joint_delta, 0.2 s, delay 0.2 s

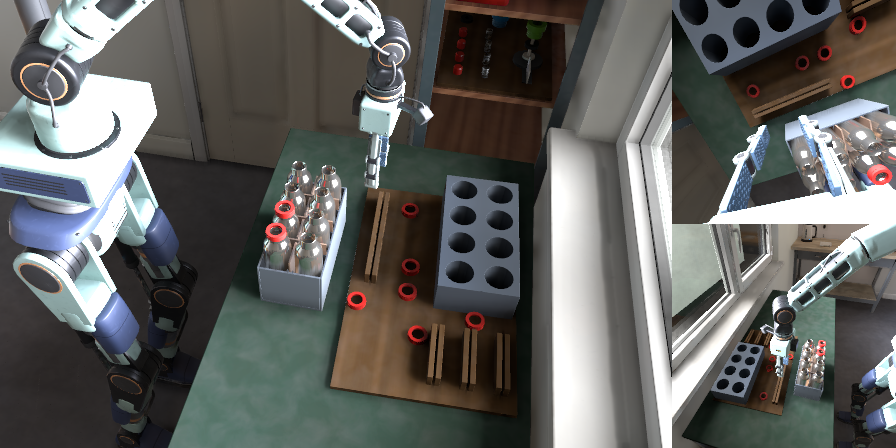R joints -11 43 6 91 -5 47 24, 553 145 192, -1 0 -100, -8 -100 0, 54. Torso joints 452. Base. Camera 669 -811 1101, -13 65 -75, 98 21 1

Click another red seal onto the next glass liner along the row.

R459648495319497527526500 B500500500
